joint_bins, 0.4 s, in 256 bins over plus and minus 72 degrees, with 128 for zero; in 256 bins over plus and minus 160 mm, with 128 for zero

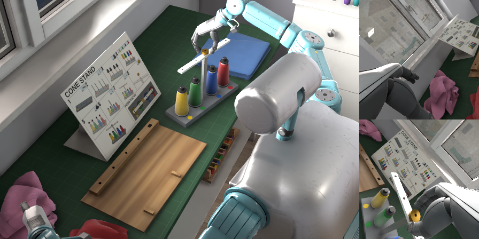R joints 96 61 -67 67 93 -71 -21, 619 -442 991, 0 0 -100, 91 42 0, 34, tips 15 22 124, 23 71 125, 6 71 125. L joints 24 52 28 105 76 -80 -18, 515 459 996, 34 -14 -93, -88 31 -36, 96, tips 15 12 123, 21 -106 124, 4 -106 125. Torso joints 226. Base. Camera -173 812 2034, 43 -59 -69, -81 -59 0

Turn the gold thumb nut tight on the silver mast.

130 116 132 102 138 111 87 18 128 138 127 127 122 127 128 121 127 128 128 128 128 128 128 128 255 128 128 128 128 128 128 128 128 128 128 128 128 128
